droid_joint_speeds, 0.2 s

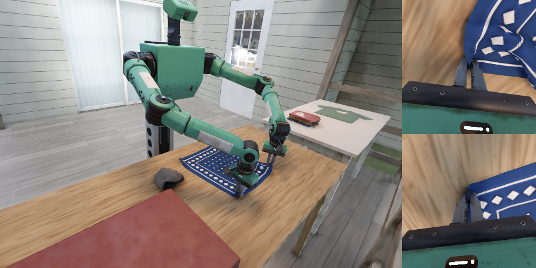R joints 74 14 -95 51 -95 75 -52, 733 -119 813, -3 0 -100, -100 -1 3, 7. L joints 76 27 -101 68 -94 71 -20, 688 191 813, -3 -1 -100, -89 -46 3, 8. Torso joints 681. Base. Camera 1084 -690 1391, -66 61 -44, 65 75 7

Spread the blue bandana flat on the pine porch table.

[-0.01, 0.02, -0.01, 0.05, -0.01, -0.01, 0.03, 0.93, 0.00, 0.01, 0.00, 0.04, -0.01, 0.00, 0.02, 0.97, 0.001, 0.000, 0.000, 0.00]
